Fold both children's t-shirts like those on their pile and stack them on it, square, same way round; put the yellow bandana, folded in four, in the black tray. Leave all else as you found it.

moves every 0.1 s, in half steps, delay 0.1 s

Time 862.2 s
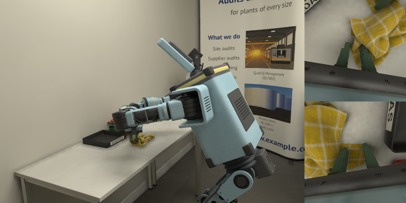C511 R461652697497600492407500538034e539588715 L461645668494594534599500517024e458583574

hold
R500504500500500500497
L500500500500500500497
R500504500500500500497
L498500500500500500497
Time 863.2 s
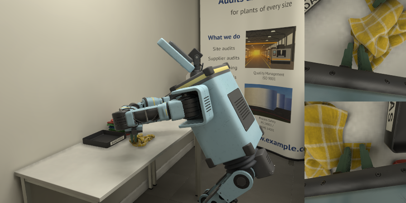C511 R462652697497600492407500538020e538588715 L461645667494594534599500517008e458583573

L500500502500500500497
R500504500500500502497
L500502500500500500497
R498504502500500500497
hold
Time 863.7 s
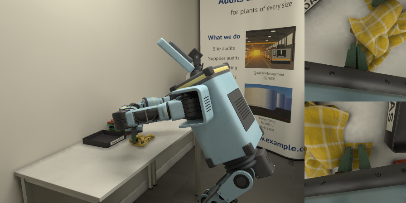C511 R462652697497600492407500538012e539588715 L461645668494594534599500517001e458583573

R500504500500500500497 L498500500500500500507
R500504500
R500504500500500500497
hold
hold
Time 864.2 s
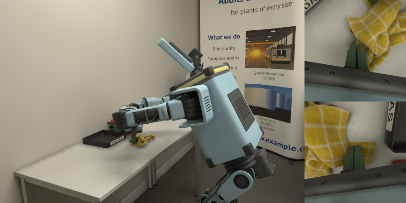C511 R462652697497600492407500538000e539588715 L461645668494594534599500517002e458583573

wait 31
R500500500500500502540
R500494500500500502540
R500488500500500500540
R498484500
R494486503500500498500
R493490505501500496500
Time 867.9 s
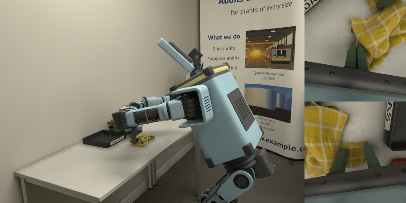C511 R461650697497600492407500538042e538586715 L461645668494594534599500517002e458583573

R489492506
R488494504
hold
R498500502
hold
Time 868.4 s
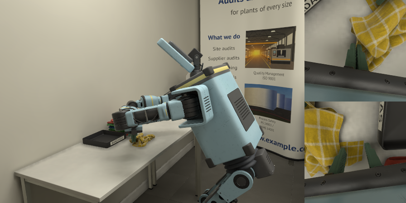C511 R459648698499600493407502538042e536585713 L461645668494594534599500517002e458583573

hold
hold
R502502498500502498500
R502504498502504498500
R503506495502506498500
R503508495502508500500
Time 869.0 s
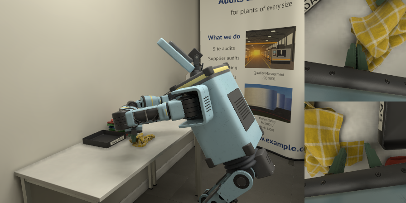C511 R459649698499600493408502540042e536586712 L461645668494594534599500517002e458583573

R505510495502508500500
R505512495
R505512495500502498500e500500500
R504512497e500498500
R502506498500502500500
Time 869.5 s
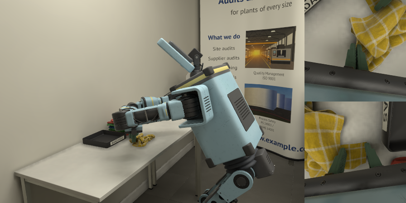C511 R461652697500600494410503544042e536586713 L461645668494594534599500517002e458583573

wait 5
R500500502
hold
hold
hold
R500504500
hold
R500504500
hold
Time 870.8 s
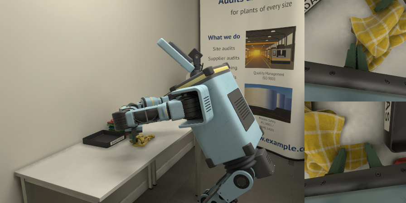C511 R461652697500600494411502545042e536587713 L461645668494594534599500517002e458583573

hold
R500506500
hold
R500508500
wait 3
R500508500500500500497
hold
R500508500500498500497
hold
R500508500500500500497
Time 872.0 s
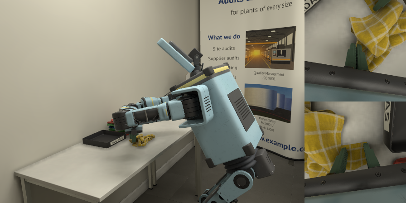C511 R461652697500600494410502544037e536587713 L461645668494594534599500517002e458583573

hold
R500508500500500500497
hold
R500508500500500500497
hold
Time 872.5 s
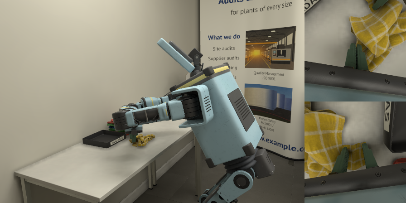C511 R461652697500600494410503544029e536587712 L461645668494594534599500517002e458583573

R500508500500500500497
hold
R500508500500500502497
hold
R500508500500500500497
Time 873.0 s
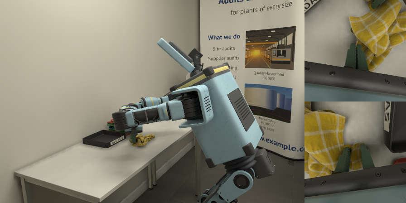C511 R461652697500600495411502545024e536587713 L461645668494594534599500517002e458583573

hold
R500508500500500500497
hold
R500508500500500502497
hold
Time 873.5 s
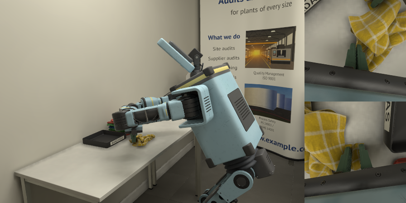C511 R461652697500600494411503545016e536587713 L461645668494594534599500517002e458583573

R500508502500500500497
hold
R498508500500500500497
hold
R500508500500500502497
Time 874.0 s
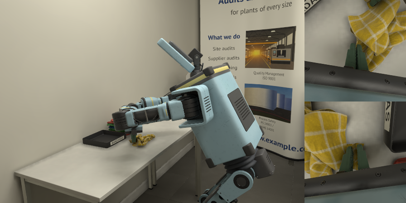C511 R461652697501600494411503545011e536587712 L461645668494594534599500517002e458583573

hold
R500508500500500500497
hold
hold
hold
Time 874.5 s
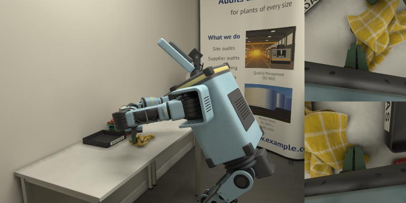C511 R461652697500600494411503545002e536587712 L461645668494594534599500517002e458583573

hold
R500508502500498502507
hold
R500508500500500500500
hold
hold
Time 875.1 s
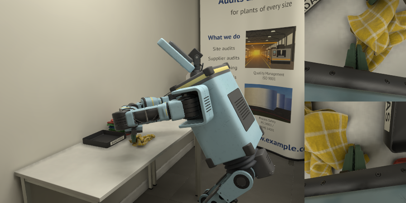C511 R461652697500600494410503544002e536587713 L461645668494594534599500517002e458583573

hold
R500500500500502500504 L500494500498502498504
R500492500500504502500 L498488498498504498500
R500480500500506502500 L498480498500506500500
R500468500500508502500 L497474494498508500500
R502458498500510502500 L497466492498510500500
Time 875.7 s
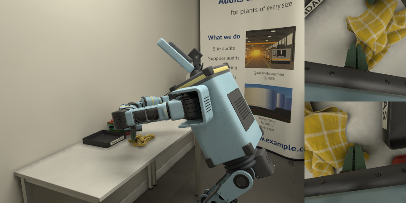C511 R461648697499600495412501548002e537585714 L461641667495594533599500513002e457581573

R504450497500512502500 L494460491498510498500
R505444495502514502500 L494452489496512499500e495468493
R505436495502516502500 L492446487496514501500e494464491
R507434495499522504500 L491442483496516503500e494464487
R509432492497528507500 L491440479499518504500
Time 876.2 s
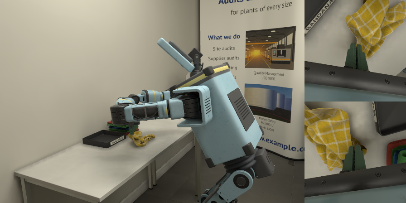C511 R462632696495600496421498561002e539578719 L459628664499595531600501501002e456573570

R513432492497532507500 L490438477499518506500
R516430489499532506500e516468522 L492436473499518506500
R520430489497532507500e516464522 L491434469499518506500
R520430487497532507500 L491432467499518506500
R520430487497532507500 L491432467497518507500
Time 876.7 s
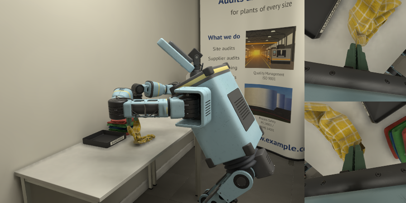C511 R466613693487599497442495582002e544570725 L457610656498595531599507484002e455565563

R522430486497532507500 L491434467497520507500
R522428486497534507500 L493432469499520506500
R520430487497534507500 L493432471499518508500e502462477
R518432489497532507500 L494434475499514508500e503462481
R517432491495532509500e509468507 L494434477502512510500e507466481
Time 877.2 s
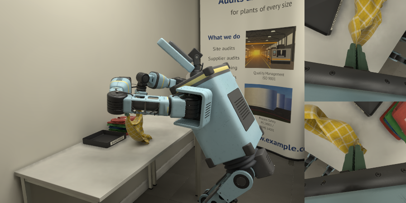C511 R472594690479598500470494595002e547563727 L455592648497595530594513468002e455555557

R517432491493530509500e511466506 L494436477502510512500e503468481
R515426490494530511500 L494430479502508514500
R517436491493530509500 L496438478502506512500
R517432491494532511500 L495434483502506512500
R515434492496532511500 L495436483502506512500
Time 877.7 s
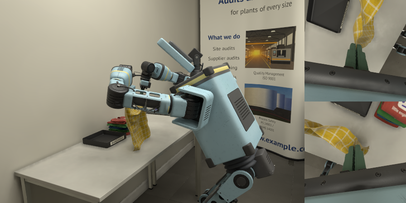C511 R476576687470595501499498600002e549554729 L454574642488594532589524462002e457547552

R515436492495530509500e512454498 L495436483502506514500e503488493
R513440492495526509500e518444499 L497440484504506512500e510468484
R511446494495524509500e516454499 L498448488502506510500e512464486
R512454496495520507500 L498454490502504510500
R510464498497518507500 L499466492501504508500
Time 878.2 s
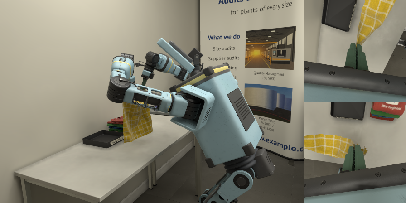C511 R480560685463593506523503597002e552543728 L453559638480592535584534458002e459540549

R506472497497514505500 L497472494501504506500
R504480497498508502500 L499482496
R502488500500504502500 L500490498500500502500
L500496500
hold
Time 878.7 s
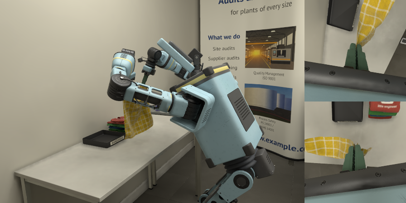C511 R481556685461592508530505595002e553540727 L453554637478591536582537457002e459538549

hold
hold
hold
hold
hold
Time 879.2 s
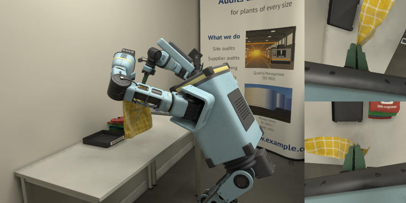C511 R481556685461592508530505595002e553541727 L453554637478591536582537457002e459538549

hold
hold
hold
hold
hold
